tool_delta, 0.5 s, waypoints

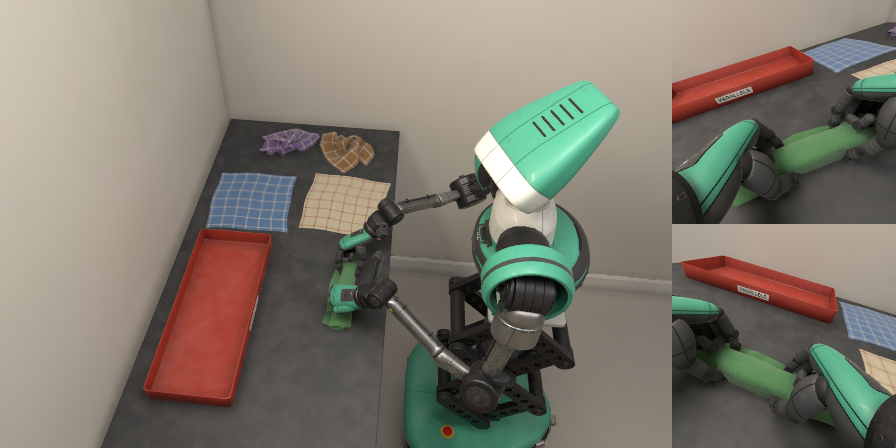R 36 1363 1065, -6 91 -41, -99 0 12, 18, tips 16 24 125, 15 71 126, 6 43 69, -10 42 60, -21 40 55. L 22 1363 965, 6 91 40, 99 0 -13, 18, tips 15 -24 125, 15 -70 126, 6 -44 69, -10 -41 60, -21 -40 55. Base. Camera 2229, 0 74 68, 100 0 0

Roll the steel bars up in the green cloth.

R500500500500500500504t499496499i500501499m500500505r500500504l500499504 L500501501500500500504t499504500i500499499m500500504r500501504l500500504 B500500500
